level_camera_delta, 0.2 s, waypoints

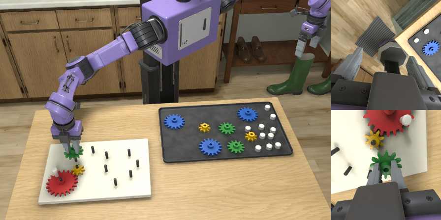R -335 951 818, 0 100 0, -100 0 4, 22. L 566 788 1204, 0 100 0, -75 0 -66, 94. Base. Camera 1912, 0 68 73, 100 1 0

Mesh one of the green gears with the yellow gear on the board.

R498504500500500501478 L500500500 B500500500
